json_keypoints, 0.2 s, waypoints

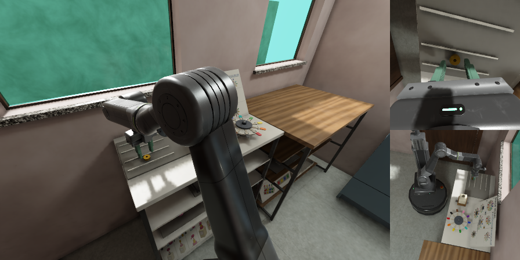R 127 553 49, 0 0 -100, 100 2 0, 44. Base. Head 42 34. Camera -105 62 496, 62 56 -55, 67 -74 0
{"arm": {"points": [127.1, 553.0, 169.0, 95.3, 552.7, 48.9, 159.3, 554.1, 49.0]}, "base": [0.0, 0.0, 0.000], "head": [0.735, 0.586]}

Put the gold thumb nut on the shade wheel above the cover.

{"arm": {"points": [127.4, 553.1, 163.2, 95.6, 552.7, 43.1, 159.6, 554.1, 43.2]}, "base": [-0.1, 0.0, 0.000]}
